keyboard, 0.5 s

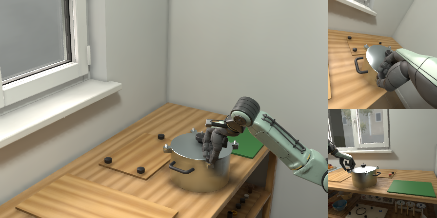R 174 723 1383, -18 98 3, -15 -6 99, 22, tips 18 36 148, 31 76 150, 8 78 150, -13 50 70. Base. Camera 1662, 1 37 93, 100 -2 0

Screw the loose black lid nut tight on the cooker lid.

> f1 q3 l1 z2 thumb -4 -9 1 index 1 5 1 middle 0 6 2
